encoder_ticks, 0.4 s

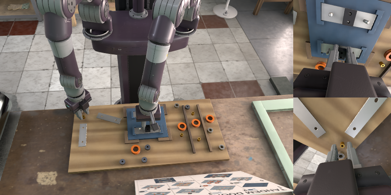R joints 16 33 33 110 -1 4 -61, 348 -274 52, 0 0 -100, 71 -70 0, 26. L joints -27 45 26 85 -1 24 -152, 431 1 52, 0 1 -100, 0 100 1, 21. Torso joints 775. Base. Camera 938 -75 899, -61 8 -79, 10 100 3
2233,2423,2427,3298,2038,2092,1355,26,1740,2558,2345,3017,2037,2320,317,21,775,0,0,2048

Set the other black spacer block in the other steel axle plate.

2233,2423,2427,3297,2038,2092,1355,26,1740,2570,2348,3010,2037,2312,318,0,775,0,0,2048
